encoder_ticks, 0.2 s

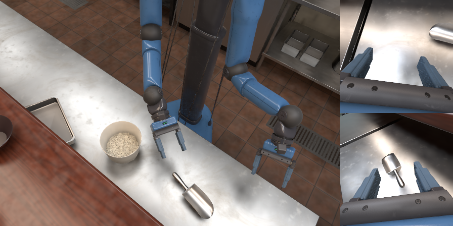R joints -41 18 73 37 -31 139, 526 270 168, 44 80 -41, 88 -48 1, 71. L joints 60 4 109 25 -78 121, 401 592 191, 62 26 -74, 7 -96 -28, 94. Torso joints 832. Camera 896 478 1037, -47 -31 -83, -61 79 6
1577,2250,2877,2466,1691,3627,71,2732,2089,3290,2328,1161,3422,94,832

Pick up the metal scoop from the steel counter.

1577,2251,2873,2469,1693,3623,71,2731,2089,3287,2328,1164,3421,94,832
